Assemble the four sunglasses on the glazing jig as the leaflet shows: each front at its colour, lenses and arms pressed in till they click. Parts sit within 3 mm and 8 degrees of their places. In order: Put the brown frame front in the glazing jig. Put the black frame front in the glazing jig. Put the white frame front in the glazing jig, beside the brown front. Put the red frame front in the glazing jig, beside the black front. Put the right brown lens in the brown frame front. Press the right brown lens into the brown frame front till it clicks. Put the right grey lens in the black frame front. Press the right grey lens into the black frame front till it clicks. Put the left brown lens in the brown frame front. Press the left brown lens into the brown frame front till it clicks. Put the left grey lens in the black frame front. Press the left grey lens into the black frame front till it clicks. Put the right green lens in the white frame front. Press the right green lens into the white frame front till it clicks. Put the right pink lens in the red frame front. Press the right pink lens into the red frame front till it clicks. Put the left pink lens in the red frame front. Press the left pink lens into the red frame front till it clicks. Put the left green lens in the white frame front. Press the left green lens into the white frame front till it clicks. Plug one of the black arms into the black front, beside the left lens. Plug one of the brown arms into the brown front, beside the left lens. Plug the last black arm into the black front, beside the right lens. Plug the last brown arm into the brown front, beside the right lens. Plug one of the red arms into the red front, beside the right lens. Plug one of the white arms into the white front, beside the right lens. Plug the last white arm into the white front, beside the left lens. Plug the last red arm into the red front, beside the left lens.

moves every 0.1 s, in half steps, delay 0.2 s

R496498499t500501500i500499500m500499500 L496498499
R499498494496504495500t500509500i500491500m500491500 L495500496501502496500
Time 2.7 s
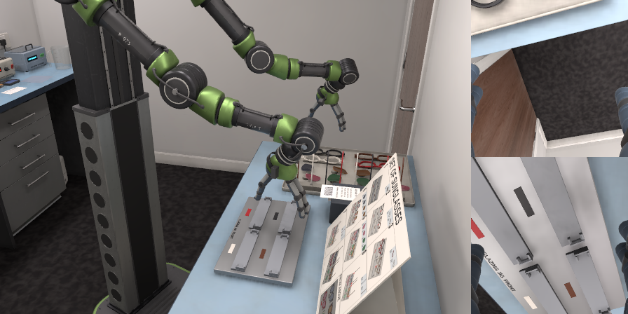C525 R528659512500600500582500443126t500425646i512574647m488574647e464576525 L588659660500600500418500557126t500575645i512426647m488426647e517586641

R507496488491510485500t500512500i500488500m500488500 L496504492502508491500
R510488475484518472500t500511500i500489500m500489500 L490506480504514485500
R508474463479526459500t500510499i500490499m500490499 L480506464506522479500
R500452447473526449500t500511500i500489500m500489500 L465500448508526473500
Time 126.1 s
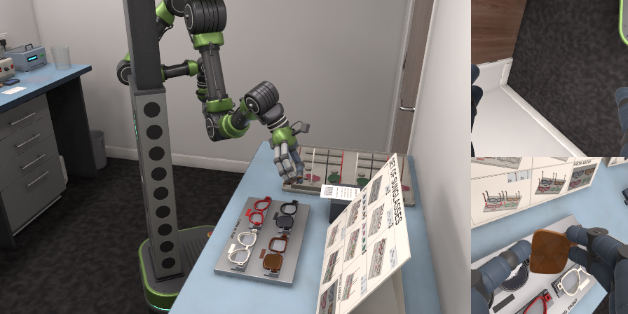C525 R535638506514571431433455441033t500474645i512524646m488525647e487635600 L478676744554584500416553494126t500575645i512426647m488426647e379620724

R465566428566570480500
R467570432566568483500i500497499m500495498
R468572437565568484500m500495499
R473572446564564486500t500504499
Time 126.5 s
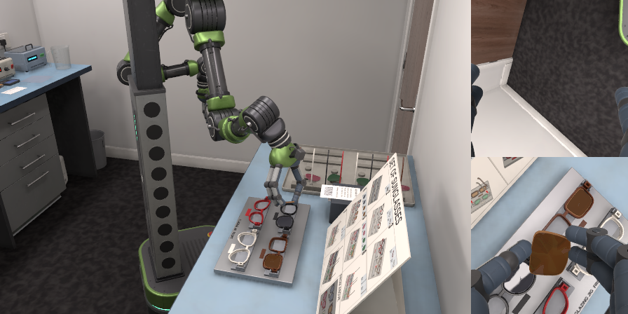C525 R530649494501591458410483461033t500475645i512523646m488525646e489626584 L478676744554584500416553494126t500575645i512426647m488426647e379620724

R477568457559558490500
R485562471542540492500
R491552485524524495500
R495534496510510497500
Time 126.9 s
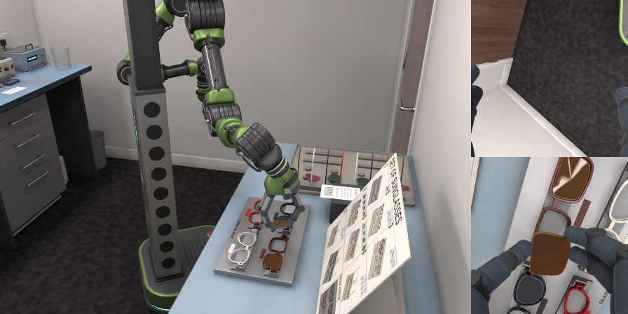C525 R525661486499600493400498491032t500475645i512523646m488525647e488615570 L478676744554584500416553494126t500575645i512426647m488426647e380620723

R497518500
Rt500503500i500500501
hold
hold
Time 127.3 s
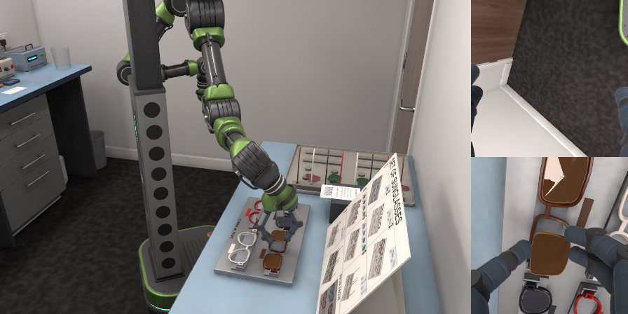C525 R525667484500600500400500498032t500475645i512523646m488525647e488613568 L478676744554584500416553494126t500575645i512426647m488426647e380620723

Ri500499499m500496499
hold
hold
R502496504
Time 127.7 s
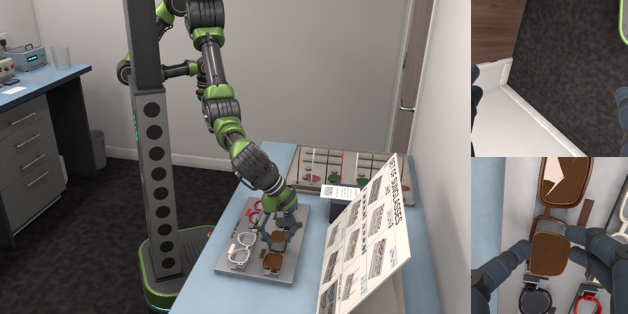C525 R524667484500600500400500498032t500474646i512523646m488525647e488613568 L478676744554584500416553494126t500575645i512426647m488426647e379620723

hold
hold
hold
R500506500500506500500
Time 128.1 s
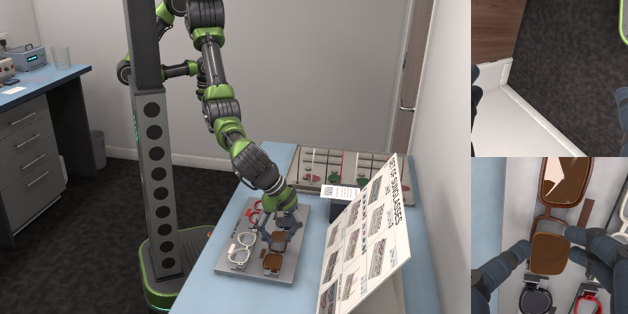C525 R525667484500600500400500498032t500474646i512523646m488525647e488614568 L478676744554584500416553494126t500575645i512426647m488426647e380620723

R498514499500510500500
R498518499
R498518499
hold
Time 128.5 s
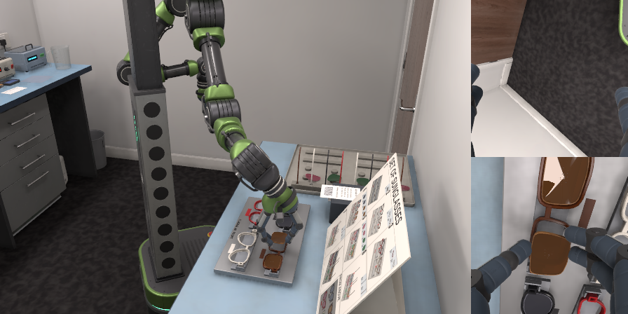C525 R525669484500600500400500501032t500474646i512523646m488525647e488614569 L478676744554584500416553494126t500575645i512426647m488426647e379620723

R499506502
hold
hold
hold
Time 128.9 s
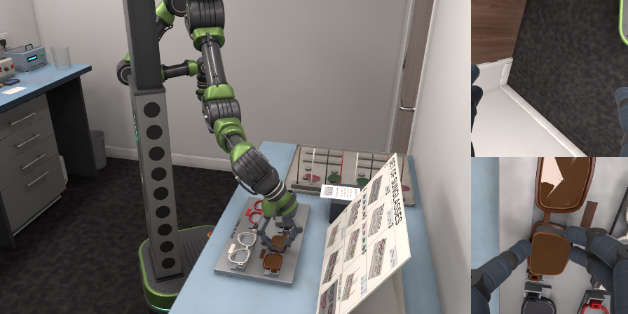C525 R525670484500600500400500502032t500474646i512523646m488525647e488614569 L478676744554584500416553494126t500575645i512426647m488426647e380620723

Rt500503499i500500501m500497499
Rt500501500i500500501m500499500
Rt500499500i500501500m500501500
Rt500497500i500502499m500502500
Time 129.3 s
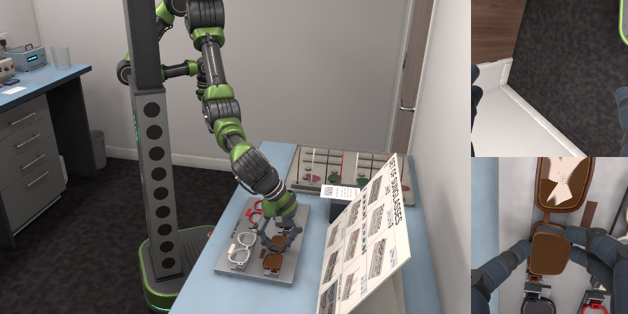C525 R525670484500600500400500502033t500474646i512523646m488525647e488614569 L478676744554584500416553494126t500575645i512426647m488426647e379620723

Rt500497500i500503500m500503500
Ri500503500m500502500
Rm500501500
R500492503i500502500
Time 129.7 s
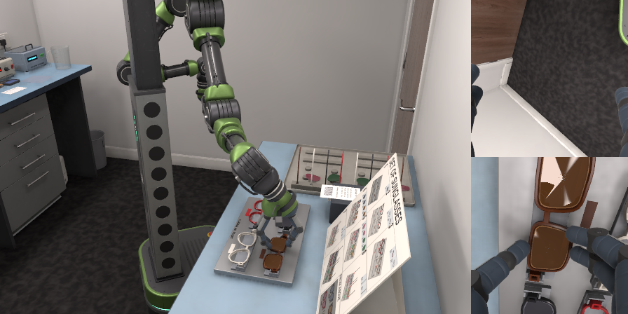C525 R525670484500600500400500502038t500471646i512525646m488528647e488614569 L478676744554584500416553494126t500575645i512426647m488426647e379620723

R500488503
Ri500501501
Ri500501501
hold
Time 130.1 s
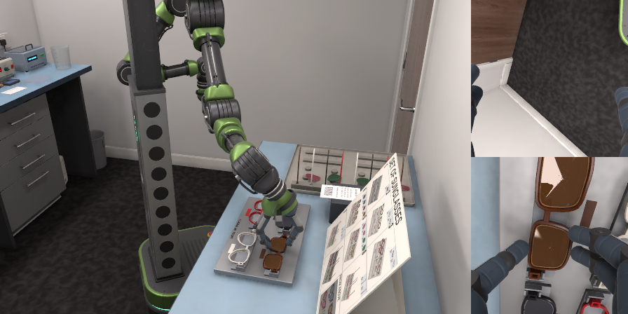C525 R525669484500600500400500502039t500471646i512527646m488528647e488614569 L478676744554584500416553494126t500575645i512426647m488426647e379620723

hold
R512496504499500494500
R525496510500500490500
R535496514501500486500
R538498516501500486500
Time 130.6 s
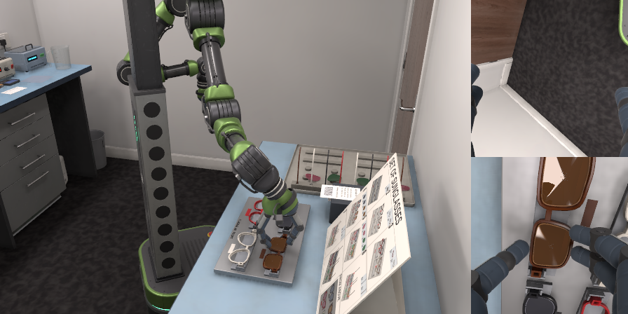C525 R526669484502600500400502502040t500471646i512527647m488528647e488614569 L478676744554584500416553494126t500575645i512426647m488426647e379620723

R529506512
R517512508
R505516504500500497500
R500518503
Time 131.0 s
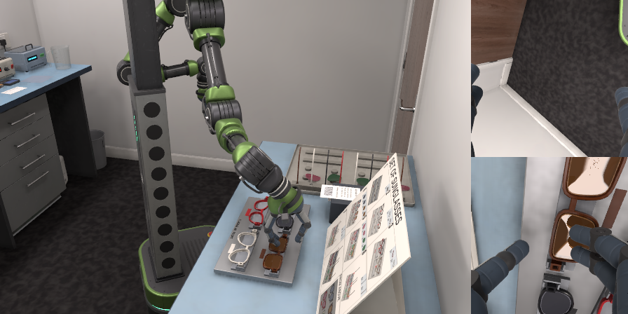C525 R531670486508600500400508502040t500471646i512527647m488528647e489615570 L478676744554584500416553494126t500575645i512426647m488426647e379620723

R500524503i500501500
R503528502
R503528502501500498500
R503524502
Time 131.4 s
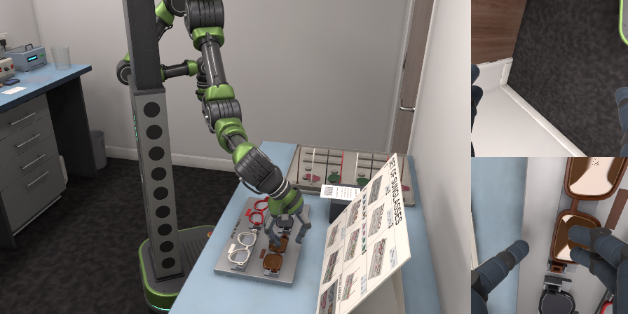C525 R531670486508600500400508502038t500471646i512526645m488527645e489615570 L477677745554584500416554493126t500575645i512426647m488426647e379620724

R503510502i500502502m500501502
R503498502i500503502
R503494502i500503502
Rm500501502
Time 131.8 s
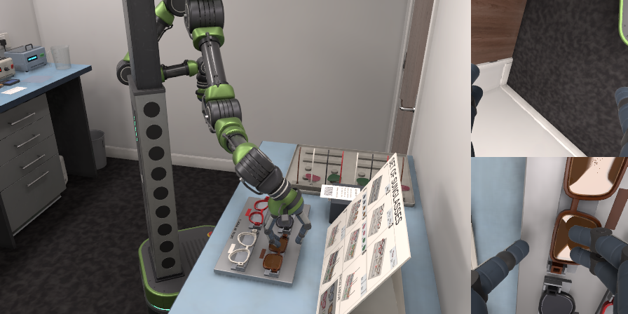C525 R531670486508600500400508503039t500471646i512527646m488528646e489615570 L477677745554584500416553493126t500575645i512426647m488426647e379620724

Ri500502501
Rm500499501
Ri500499500
Rm500499500
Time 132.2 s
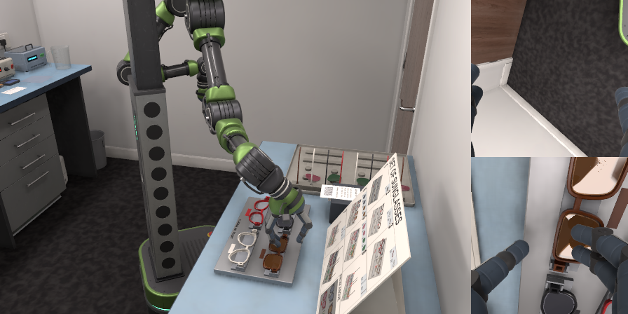C525 R532670486509600500400509502041t500471646i512530647m488529648e489615570 L478676744554584500416553494126t500575645i512426647m488426647e379620724

R500492503t500492499i500506499m500507499
R500478503t500492500i500507499m500510499
R502452504t500493500m500509499
R505428509m500503499
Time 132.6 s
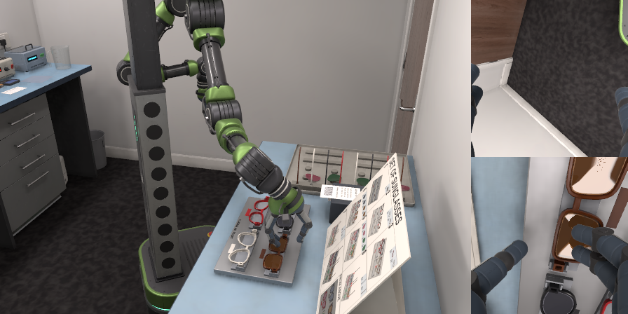C525 R532669486509600501400509502050t500466645i512533647m488533647e489615570 L478676744554584500416553494126t500575645i512426647m488426647e379620724

R518406526500498500500
R538390549499494502500m500499500
R557386574499492502500
R575392596500490503500
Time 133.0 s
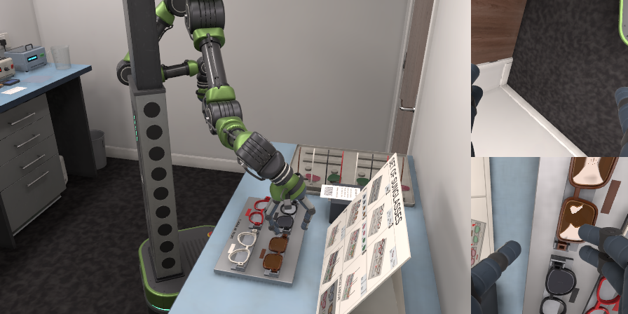C525 R534656489509600500400509501056t500463646i512536646m488537646e490616572 L478676744554584500416553494126t500575645i512426647m488426647e380620723

R587408610500490503500
R595422619500488503500
R600438625500488503500
R602450629503488502500
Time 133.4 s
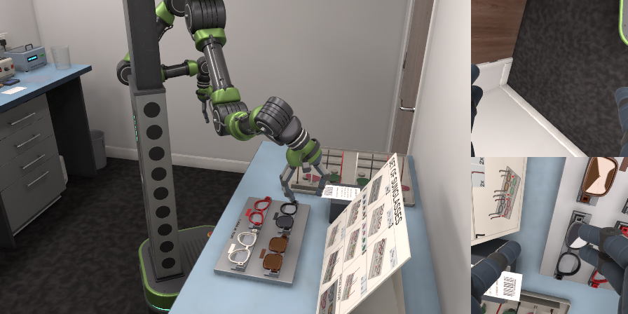C525 R547640505508600500400507496056t500463646i512536646m488536647e496620578 L478676744553585500416553494126t500575645i512426647m488426647e379620724

R606462632503490502500
R607470633500490503500
R610478633500490503500
R610486633500488503500
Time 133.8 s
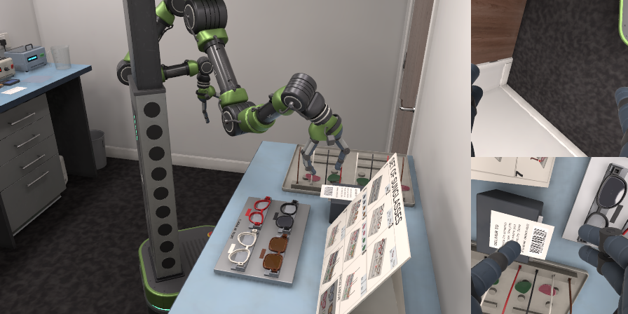C525 R564633525506600501401506490056t500463646i512536646m488536647e504623586 L478676744553585500416553494126t500575645i512426647m488426647e379620724

R610494633502488501500
R611500631500488500500
R611508631499490502500
R611514631499490502500
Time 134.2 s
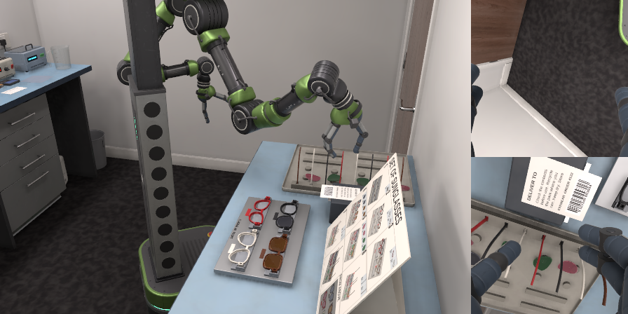C525 R582632546504600501401504483056t500463646i512536646m488536647e512624595 L478676744553585500416553494126t500575645i512426647m488426647e379620724

R611522628499490502500
R610528625499488502500
R612536624500488503500
R613544619499488502500
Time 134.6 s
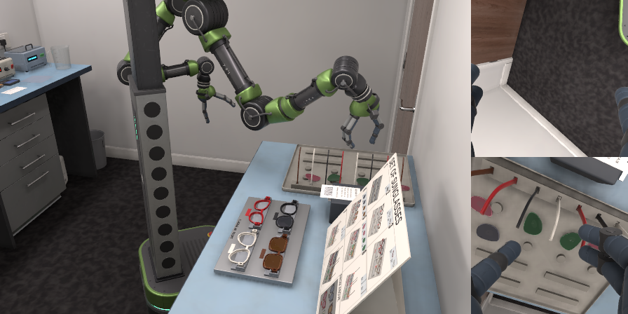C525 R600635567502600500403502478056t500463646i512536646m488536647e520624603 L478676745553585500416553493126t500575645i512426647m488426647e379620724

R613554615500488500500
R611566608500486500500
R607582590499486502500
R600602564499484502500
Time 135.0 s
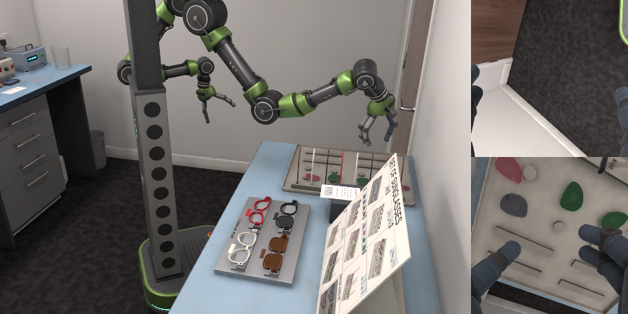C525 R619644585501600500404501471056t500463646i512536646m488536647e528621611 L478676745553585500416553494126t500575645i512426647m488426647e379620724

R576612523499486502500
R539608472498490499500
R509586439498494499500
R491560433
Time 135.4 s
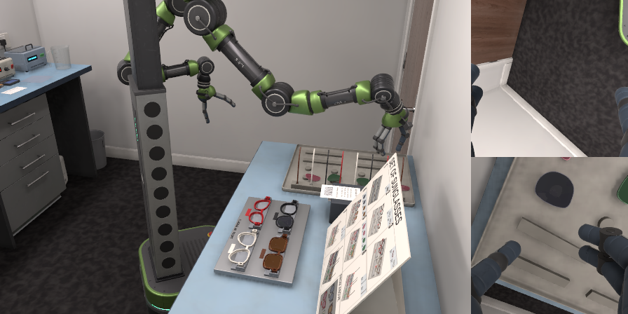C525 R632661592498600500407498463056t500463646i512536646m488536647e536615613 L478677745553585500416553493126t500575645i512426647m488426647e379620724

R487534447
R491516473
hold
hold
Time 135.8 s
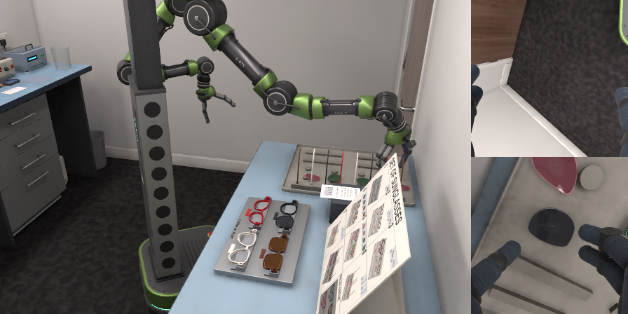C525 R631669582499600500407499462056t500463646i512536646m488536647e536613609 L478676744553584500416553494126t500575645i512426647m488426647e379619724

hold
hold
hold
hold
R496496499
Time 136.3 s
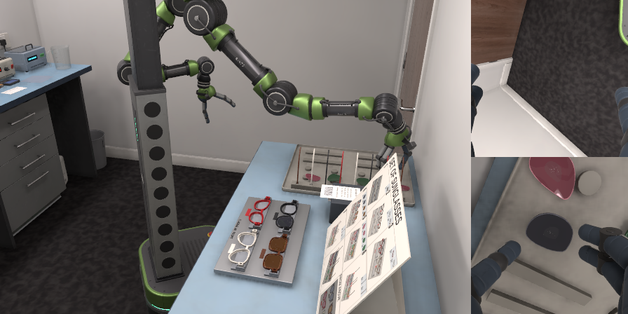C525 R631669582499600499407499462056t500463646i512536646m488536647e536613609 L478677745553585500416553493126t500575645i512426647m488426647e379620724

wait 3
R497506500501500498500
R497514500
R497524500501502498500
R499526502
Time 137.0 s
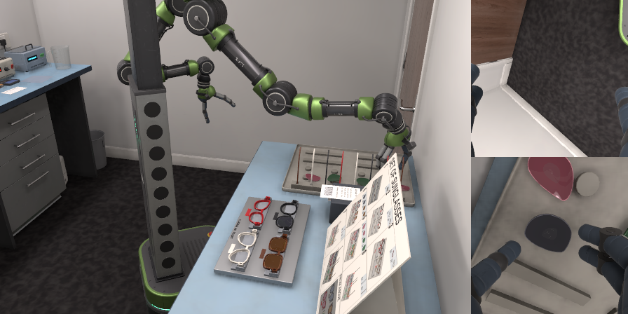C525 R631669582499600500407499462056t500463646i512536646m488536647e535614609 L478676745553585500416553494126t500575645i512426647m488426647e379620724

R498526503
R498520503
R498512503
hold
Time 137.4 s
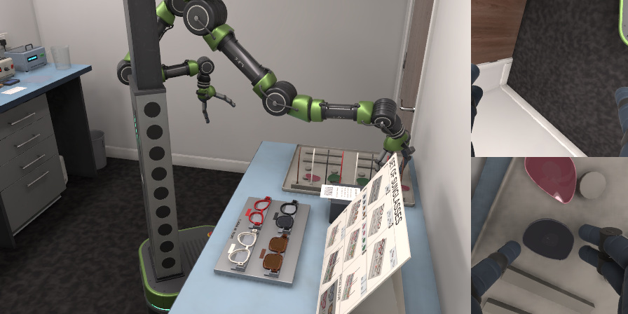C525 R631674582500600500407500463056t500463646i512536646m488536647e535614609 L478676744553585500416553494126t500575645i512426647m488426647e379620724

hold
hold
hold
Rt500505500i500495500m500495500
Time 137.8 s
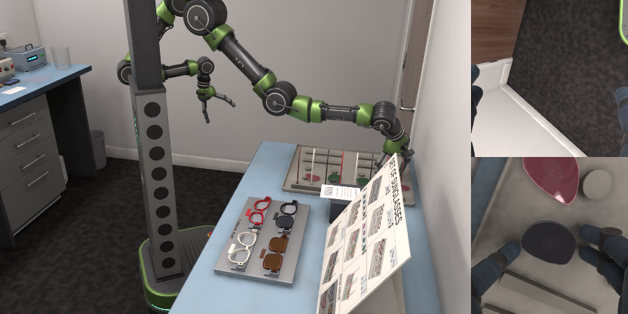C525 R631675582500600500407500463056t500463646i512536646m488536647e535614609 L478676745553585500416553494126t500575645i512426647m488426647e379620724

hold
Rt500505500i500495500m500495500
Rt500505500i500495500m500495500
Rt500501500i500500501m500495500
Rt500503499i500498500m500498500
Rt500505498i500497499m500497499
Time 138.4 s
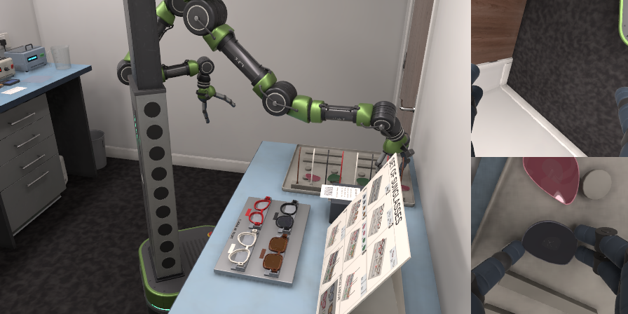C525 R631675582500600500407500463047t500467646i512531647m488531647e535614609 L478676745553585500416553494126t500575645i512426647m488426647e379620724

Rt500505499i500496499m500498499
R497494500t500505499i500496499m500496499
R497490500
R497480500
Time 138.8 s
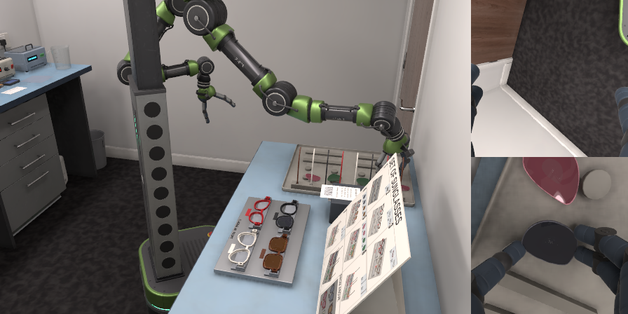C525 R631675582500600500407500463046t500468645i512531647m488531647e535614609 L478676745553585500416553494126t500575645i512426647m488426647e379620724

R497468500
R499466502
hold
hold
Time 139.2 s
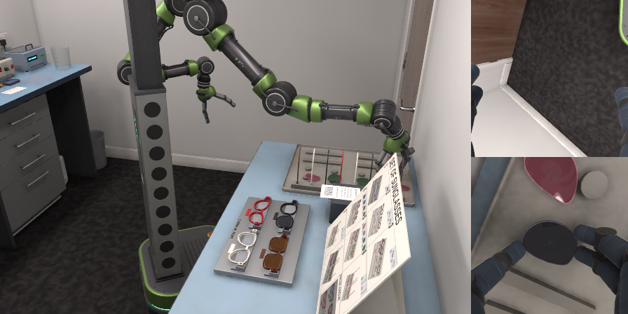C525 R631672582500600500407500463046t500468645i512531647m488531647e535614609 L478676745553585500416553494126t500575645i512426647m488426647e379620724

hold
R497496500
hold
R498494503
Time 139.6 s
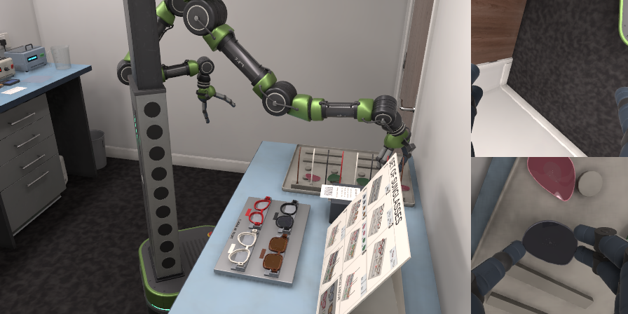C525 R631670582500600500407500463046t500468645i512531647m488531647e535614609 L478676745553585500416553494126t500575645i512426647m488426647e379620724

R501488518
R504476534498498499500
R501460538484486495500
R490446533466470492500
R474436518450456489500
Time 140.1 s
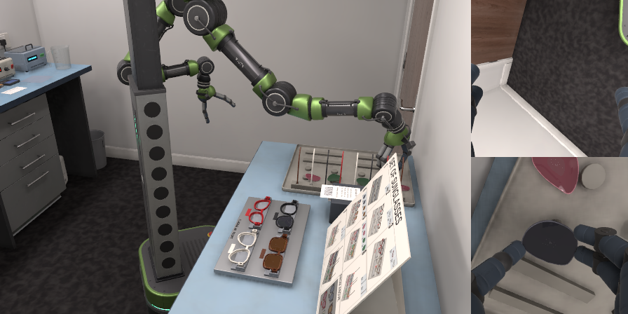C525 R632667585501600498408500461046t500468645i512531647m488531647e535615611 L478676744553585500416553494126t500575645i512426647m488426647e379620724

R460428502440446486500
R449426491434440487500
R442424483430436489500
R437426477428436492500
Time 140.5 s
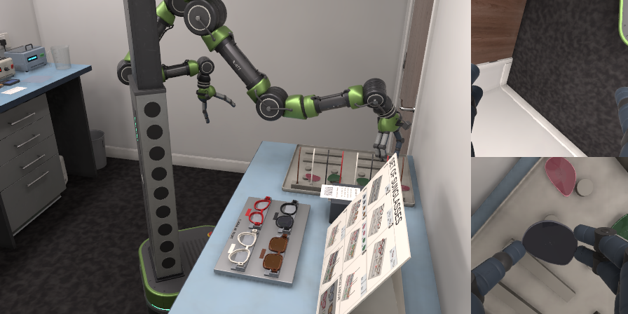C525 R628657586512595470421491439046t500468645i512531647m488531647e527623617 L478677745553585500416553493126t500575645i512426647m488426647e379620724

R435430473428436495500
R432436470428436498500
R430440466429436501500
R427444464429434504500
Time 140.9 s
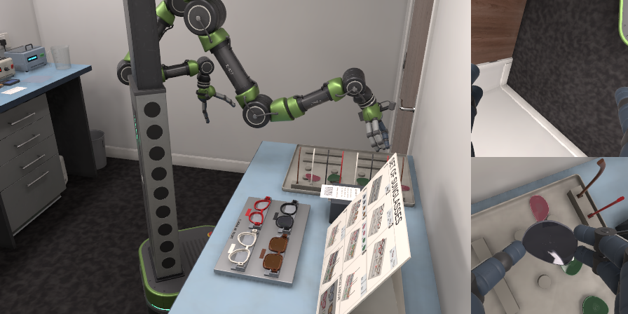C525 R618645581532576444446466423046t500468645i512531647m488531647e515631622 L478677745553585500416553493126t500575645i512426647m488426647e379620724

R426448461428434505500
R425454460431434508500
R425458460431434510500
R425464457432434513500
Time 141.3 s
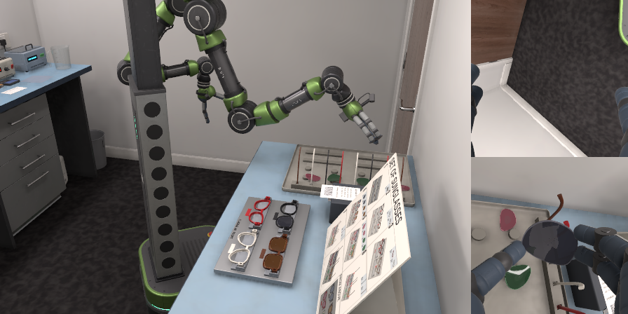C525 R607637575554552434475435428046t500468645i512531647m488531647e501637624 L478677745553585500416553493126t500575645i512426647m488426647e379620724

R426470455431434515500
R424474454431434518500
R424480454433434522500
R423484453433434524500
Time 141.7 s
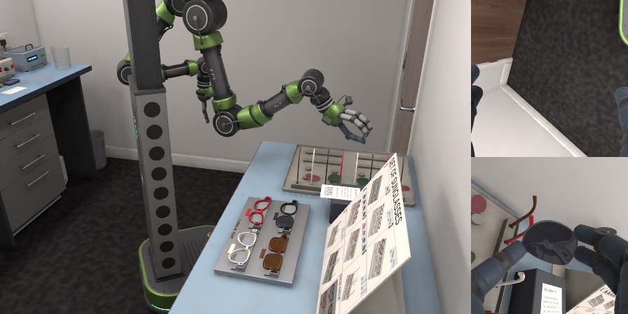C525 R596631568574533442503412453046t500468645i512531647m488531647e489641626 L478676745553585500416553493126t500575645i512426647m488426647e379620724

R424490451435434528500
R424496451437432530500
R427500451437432532500
R425506453439432536500
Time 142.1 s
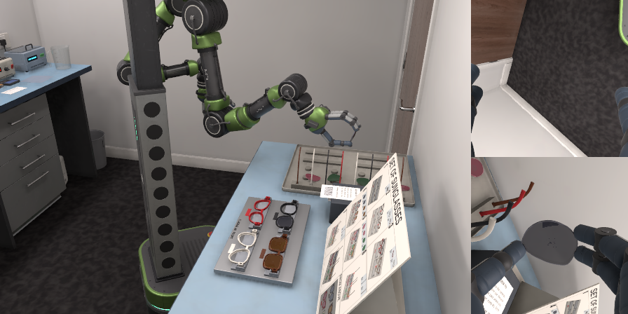C525 R584629560588527462527404493046t500468645i512531647m488531647e483642626 L478676745553584500416553493126t500575645i512426647m488426647e379620724

R425510450441434538500
R425516450441434540500
R427520451444434543500
R428526452445434546500
